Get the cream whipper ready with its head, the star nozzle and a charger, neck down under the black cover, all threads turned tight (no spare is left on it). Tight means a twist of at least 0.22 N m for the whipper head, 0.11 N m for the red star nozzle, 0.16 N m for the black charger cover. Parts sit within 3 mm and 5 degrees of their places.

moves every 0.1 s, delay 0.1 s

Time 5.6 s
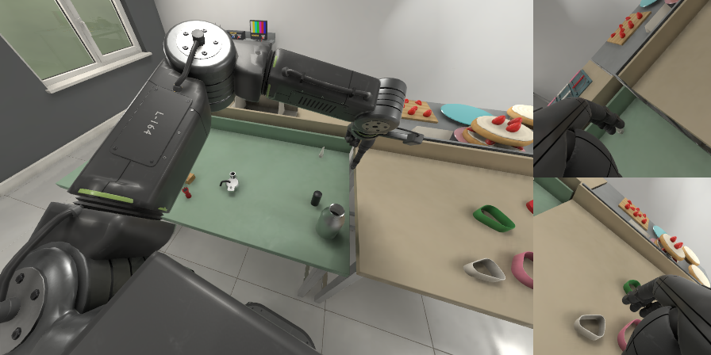C548 R630584261497600502545500589081t513490603i518589604m503590605r489590602l476588586e607524167 L561584341500600500455500411078t513507604i520418605m505414605r492466556l482468550e473527324 E527548

R450499533512506520500 L446521514500509500500t500487502i500505501m500505501r500500498l501500499e445509512
R444500537514506523500 L438524515500511500500t500498500i500501500m500501500r500500499l501500500e437512510
R442501539515506524500 L434526516500512500500t500491501i500505501m500505500r500500499l500500499e432516506
R440501539516507525500 L431527516500512500500t500505499i500497500m500500499r500500501l500500501e428520501
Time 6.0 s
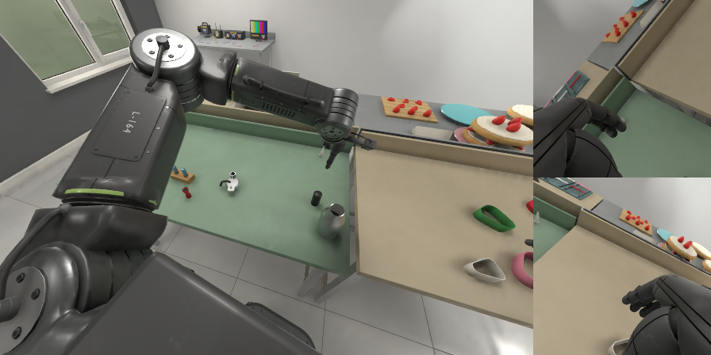C548 R614584272475595516551499586081t513490603i518589604m503590605r489590602l476588586e614531171 L543591346500600500446500416068t513500605i520420606m505418606r492466555l482467549e452530328 E527548

R440505539516507525500 L428528517499512500500e427522494
R443514538517508525500 L427529518499512500500i500497499e429523488
R448527535519508525500 L428529518499512500500e431523482
R454544530520508525500 L430528517500512500500e438522478
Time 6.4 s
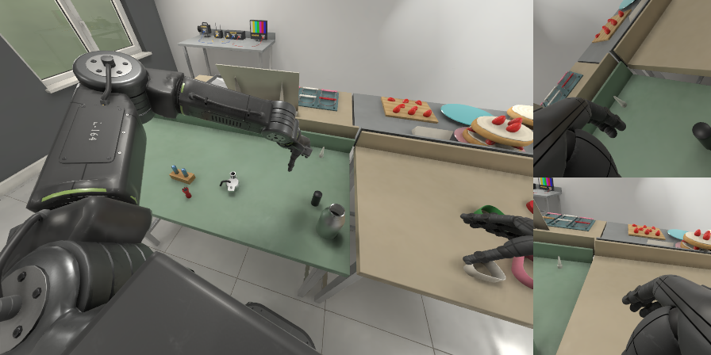C548 R593587287451579536559499581081t513490603i518589604m503590605r489590602l476588586e622552180 L519601352500600500434500425072t513503605i520418606m505418605r492466556l482467550e427538324 E527548

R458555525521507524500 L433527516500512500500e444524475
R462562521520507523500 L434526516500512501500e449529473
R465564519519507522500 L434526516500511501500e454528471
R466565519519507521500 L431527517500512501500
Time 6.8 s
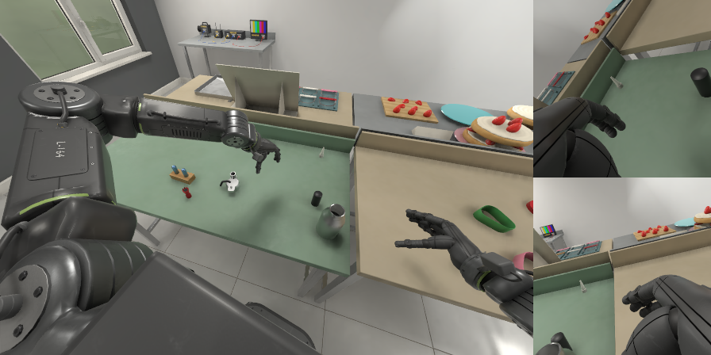C548 R579604297436551557565498576081t513490603i518589604m503590605r489590602l476588586e619582185 L496611358501600500424500435073t513503605i520418605m505418605r492466556l482467550e408548314 E527548

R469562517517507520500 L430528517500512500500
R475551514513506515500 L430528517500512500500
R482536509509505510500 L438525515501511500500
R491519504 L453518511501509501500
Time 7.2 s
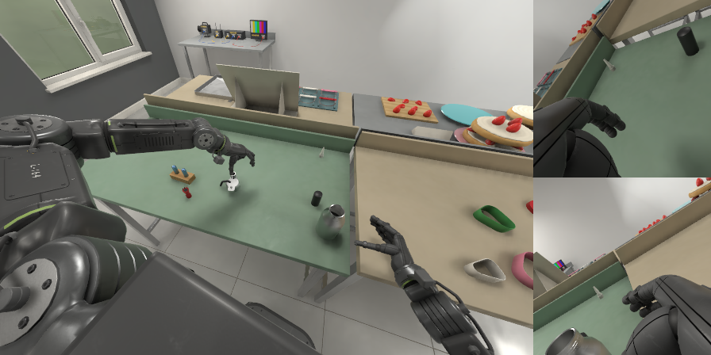C548 R569622303432524569571500570081t513490603i518589604m503590605r489590602l476588586e597612184 L472621364501600499416500447073t513503605i520418605m505418605r492466556l482467550e398554305 E527548

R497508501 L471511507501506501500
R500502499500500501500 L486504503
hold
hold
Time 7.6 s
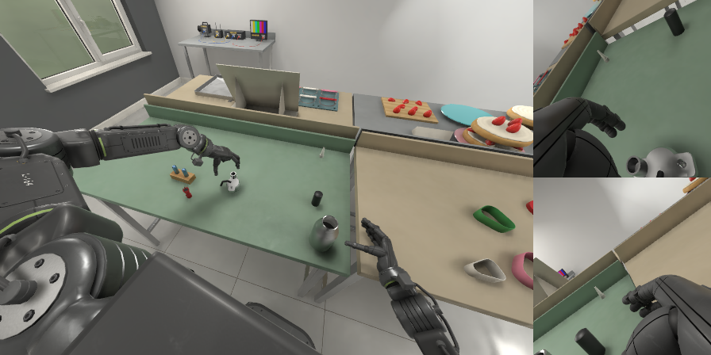C548 R567626304432520571572500569081t513490603i518589604m503590605r489590602l476588586e593614184 L461625366500600500412500452073t513503605i520418605m505418605r492466556l482467550e396555303 E527548

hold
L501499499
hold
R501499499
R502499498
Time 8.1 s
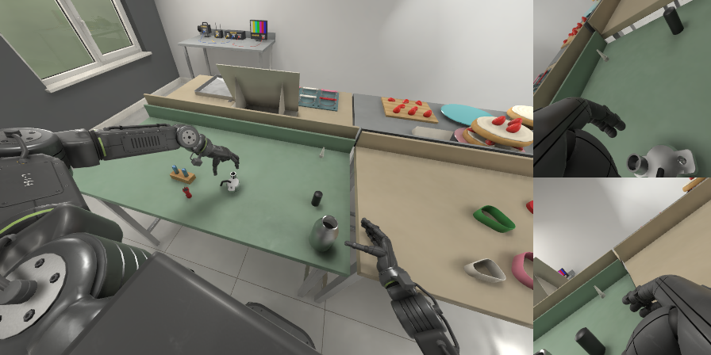C548 R567626304432520571572500569081t513490603i518589604m503590605r489590602l476588586e593614184 L461625366500600500412500452073t513503605i520418605m505418605r492466556l482467550e397555303 E527548

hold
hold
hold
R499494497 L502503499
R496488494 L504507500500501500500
